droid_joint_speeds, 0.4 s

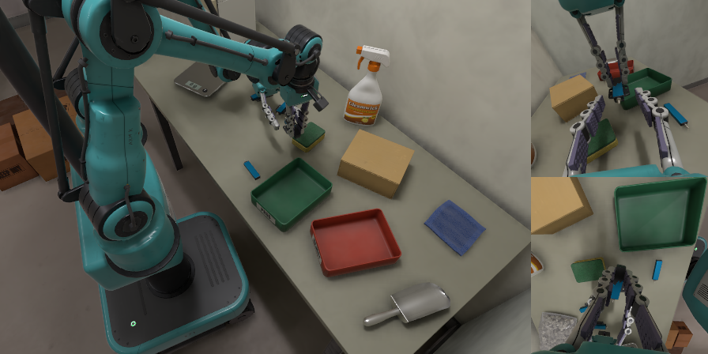R joints -17 20 126 0 90 106, 499 -39 894, 0 0 -100, -100 0 0, 17. L joints 11 47 159 75 100 87, 499 19 875, 0 -97 -26, -100 0 0, 59. Torso joints 63. Camera 160 -622 1583, 23 54 -81, 92 -40 -1

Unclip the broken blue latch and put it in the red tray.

[0.00, 0.00, 0.00, 0.00, 0.00, 0.00, 1.00, -0.05, 0.02, 0.02, 0.00, -0.04, 0.01, 0.49, 0.000]
